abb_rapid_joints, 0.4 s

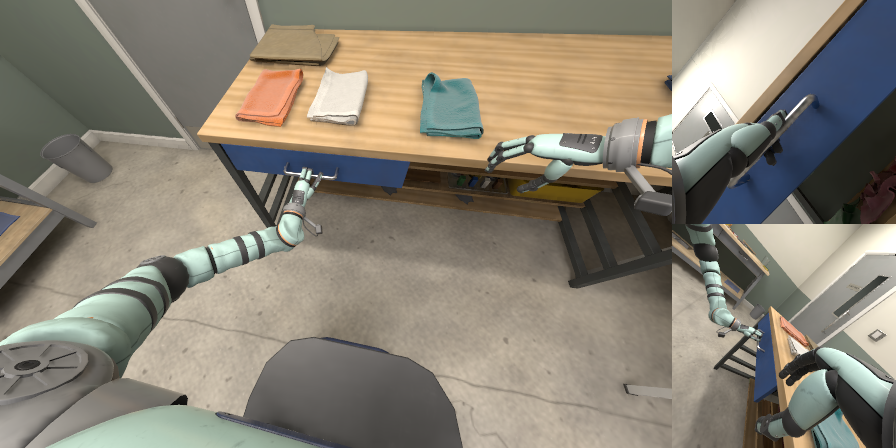R joints 48 76 -22 111 123 -65 -10, 524 -218 907, 11 22 -97, 44 86 25, 52, tips 13 7 105, 18 71 105, 3 71 105. L joints 40 39 -56 78 -56 -61 143, 642 215 671, 84 0 -54, -54 0 -84, 0, tips 54 -81 66, 19 -64 85, 4 -58 85. Torso joints 142. Base. Head 12 46. Camera 205 15 1231, 47 14 -87, 19 -98 -5
T_ROB_R: MoveAbsJ [48.5,75.6,-21.8,110.7,122.8,-65.2,-9.6], vmax, fine, tool0;
T_ROB_R: g_MoveTo 51.7;
T_ROB_R: Set_thumb [12.7,7.1,104.5];
T_ROB_R: Set_index [17.7,71.4,105.4];
T_ROB_R: Set_middle [3.1,71.4,105.1];
T_ROB_L: MoveAbsJ [39.7,39.4,-56.1,78.2,-55.5,-60.7,142.7], vmax, fine, tool0;
T_ROB_L: g_MoveTo 0.0;
T_ROB_L: Set_thumb [53.9,-81.0,66.2];
T_ROB_L: Set_index [19.2,-63.7,85.1];
T_ROB_L: Set_middle [4.0,-57.9,85.1];
Set_torso [141.8];
Set_base [0.0,0.0,0.0];
Set_head [11.5,45.8];

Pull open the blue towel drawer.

T_ROB_R: MoveAbsJ [48.5,75.7,-21.7,110.8,122.8,-65.1,-9.5], vmax, fine, tool0;
T_ROB_R: g_MoveTo 52.0;
T_ROB_R: Set_thumb [12.8,6.8,104.5];
T_ROB_R: Set_index [17.7,71.6,105.4];
T_ROB_R: Set_middle [3.2,71.5,105.1];
T_ROB_L: MoveAbsJ [39.5,39.4,-56.1,78.3,-55.7,-61.0,142.8], vmax, fine, tool0;
T_ROB_L: Set_thumb [54.1,-80.3,67.1];
T_ROB_L: Set_index [19.2,-53.4,78.7];
T_ROB_L: Set_middle [4.0,-49.5,76.7];
Set_base [-0.2,-0.2,0.0];
